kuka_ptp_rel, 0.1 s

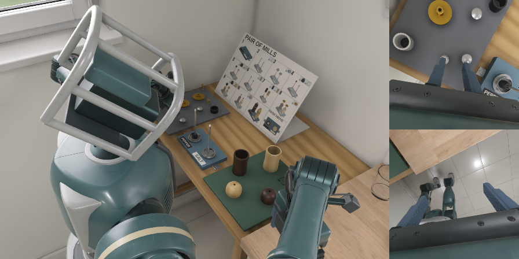R joints -15 130 35 122 -49 82 -133, 333 -250 324, 0 0 -100, 0 -100 0, 110. L joints 94 112 -113 116 -117 53 42, 314 558 70, 37 20 -91, 48 -88 1, 34. Torso joints 451. Base. Camera 15 -558 977, 25 71 -66, 95 -32 2

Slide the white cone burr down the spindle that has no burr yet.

R: PTP_REL {A1 0.00, A2 -0.05, A3 -0.04, A4 0.05, A5 -0.05, A6 -0.03, A7 0.01}
L: PTP_REL {A1 0.00, A2 -0.12, A3 -0.87, A4 -0.77, A5 -0.72, A6 -1.01, A7 0.20}
